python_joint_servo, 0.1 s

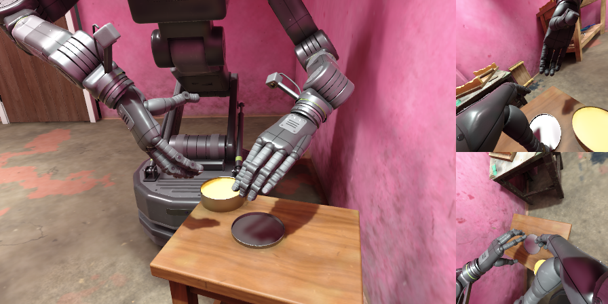R joints 79 13 -82 65 -82 45 -110, 567 125 595, -47 82 -33, 67 9 -73, 96, tips 15 -21 118, 21 115 118, 4 115 120, -13 116 116, -28 114 96. L joints 31 32 -15 81 76 -48 -36, 578 231 503, 8 -37 -92, -84 47 -26, 96, tips 15 18 119, 21 -111 122, 4 -112 122, -13 -113 118, -28 -111 98. Torso joints 97. Camera 1062 231 774, -91 -10 -40, -9 100 -5
right.servo_j([1.374, 0.223, -1.431, 1.127, -1.423, 0.782, -1.912])
right.gripper.move(0.096)
right.move_thumb(0.015, -0.021, 0.118)
right.move_index(0.021, 0.115, 0.118)
right.move_middle(0.004, 0.115, 0.120)
right.move_ring(-0.013, 0.116, 0.116)
right.move_little(-0.028, 0.114, 0.096)
left.servo_j([0.541, 0.562, -0.258, 1.420, 1.328, -0.838, -0.622])
left.gripper.move(0.096)
left.move_thumb(0.015, 0.018, 0.119)
left.move_index(0.021, -0.111, 0.122)
left.move_middle(0.004, -0.112, 0.122)
left.move_ring(-0.013, -0.113, 0.118)
left.move_little(-0.028, -0.111, 0.098)
torso.move(0.097)

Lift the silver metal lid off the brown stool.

right.move_thumb(0.015, -0.022, 0.117)
right.move_index(0.021, 0.116, 0.118)
right.move_middle(0.004, 0.116, 0.120)
right.move_little(-0.029, 0.114, 0.095)
left.servo_j([0.603, 0.563, -0.346, 1.397, 1.200, -0.862, -0.621])
left.move_index(0.022, -0.114, 0.120)
left.move_middle(0.004, -0.113, 0.122)
left.move_little(-0.028, -0.110, 0.097)
